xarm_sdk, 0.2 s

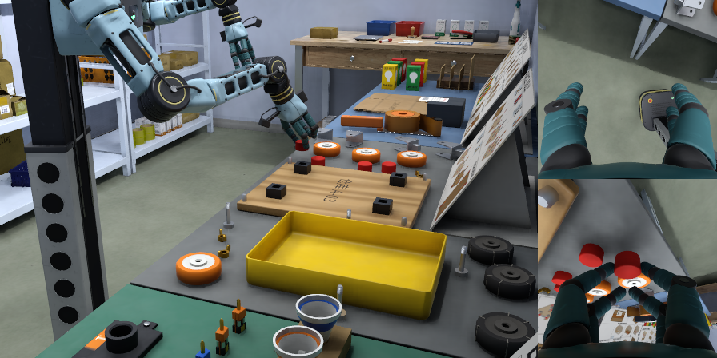R 551 -14 899, 45 24 -86, -46 89 1, 28, tips 19 -22 130, 19 22 131, -19 9 127, -19 -10 127. L 381 380 1036, 30 -8 -95, -11 -99 5, 112, tips 19 66 131, 19 -66 131, -19 -66 131, -19 66 131. Base. Camera 450 -1493 1316, 0 94 -34, 100 0 -1
right.set_servo_cartesian([551.2, -13.5, 899.5, 179.6, 30.3, -152.8])
right.set_gripper_position(217)
right.move_thumb(18.6, -22.2, 130.2)
right.move_index(18.6, 22.5, 130.8)
right.move_middle(-18.6, 9.2, 127.0)
right.move_ring(-18.6, -9.6, 126.8)
left.set_servo_cartesian([381.4, 380.2, 1036.2, 177.1, -17.9, -5.4])
left.set_gripper_position(850)
left.move_thumb(18.6, 66.0, 131.1)
left.move_index(18.6, -66.1, 131.0)
left.move_middle(-18.6, -66.1, 131.0)
left.move_ring(-18.6, 66.0, 131.1)
base.move(0.0, 0.0, 0.0)

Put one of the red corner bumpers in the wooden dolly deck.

right.set_servo_cartesian([551.4, -13.6, 899.7, 179.8, 30.4, -152.8])
right.set_gripper_position(97)
right.move_thumb(18.6, -11.3, 127.2)
right.move_index(18.6, 2.5, 123.8)
right.move_middle(-18.6, 4.9, 125.4)
right.move_ring(-18.6, -4.6, 124.8)
left.set_servo_cartesian([381.4, 380.1, 1036.2, 177.0, -18.0, -5.4])
left.move_thumb(18.6, 66.1, 131.0)
left.move_ring(-18.6, 66.2, 131.0)
